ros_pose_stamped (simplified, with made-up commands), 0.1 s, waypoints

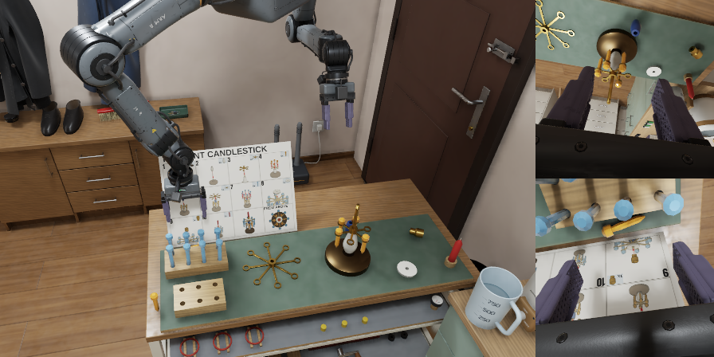R -43 -388 160, 4 -4 -100, -76 -66 0, 94. L 254 6 354, 27 -31 -91, 75 66 0, 60. Base. Camera 592 -1057 1016, -37 69 -63, 87 49 2
right_pose: {position: {x: -0.0431, y: -0.3878, z: 0.1599}, orientation: {x: 0.909, y: -0.415, z: 0.025, w: 0.010}}
right_gripper: {position: 0.0936}
left_pose: {position: {x: 0.2542, y: 0.0062, z: 0.3537}, orientation: {x: 0.403, y: 0.891, z: -0.086, w: 0.188}}
left_gripper: {position: 0.0602}
base: {forward: 0.0000, left: 0.0000, turn_left: 0.000}

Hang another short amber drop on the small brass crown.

right_pose: {position: {x: -0.0394, y: -0.3883, z: 0.0993}, orientation: {x: 0.908, y: -0.417, z: 0.026, w: 0.010}}
left_pose: {position: {x: 0.2537, y: 0.0063, z: 0.3541}, orientation: {x: 0.403, y: 0.891, z: -0.086, w: 0.188}}
base: {forward: -0.0004, left: -0.0005, turn_left: 0.000}
